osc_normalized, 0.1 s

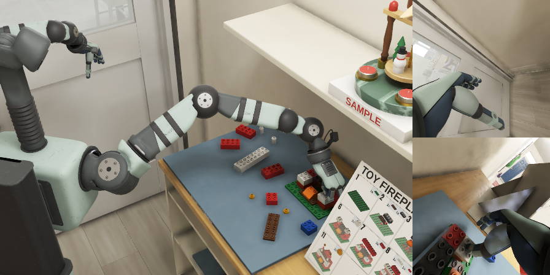R 243 -764 70, -1 -2 -100, -72 -69 2, 43, tips 13 11 104, 20 67 106, 6 66 105, -8 33 55. L 516 61 234, 0 0 -100, -100 0 0, 81, tips 13 10 103, 18 -89 104, 3 -89 105, -11 -90 102. Base. Camera -806 -761 1063, 75 25 -61, 28 -96 -5

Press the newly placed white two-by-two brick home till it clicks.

[-0.006, 0.004, -0.012, 0.000, 0.000, 0.000, -0.04, 0.000, 0.000, 0.000, 0.000, 0.000, 0.000, 0.000, 0.000, 0.000, 0.000, 0.000, 0.000, 0.000, 0.000, 0.000, 0.000, 0.000, 0.000, -1.00, 0.000, 0.000, 0.000, 0.000, 0.000, 0.000, 0.000, 0.000, 0.000, 0.000, 0.000, 0.000, 0.000, 0.000, 0.000]
